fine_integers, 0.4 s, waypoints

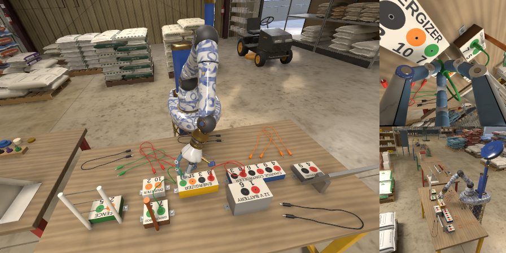R 528 -106 116, 19 -46 -87, 35 -79 50, 9, tips 0 -12 144, 12 4 145, -12 4 145. Base. Camera 997 -111 714, -80 9 -60, 15 99 -6
52831,-10639,11553,25696,5400,1264,919,0,-1188,14419,1222,415,14462,-1226,429,14471,0,0,0

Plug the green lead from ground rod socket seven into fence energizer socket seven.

52741,-10612,10795,25670,5431,1279,0,0,-889,14291,-177,214,13762,218,121,13770,4,-4,-1
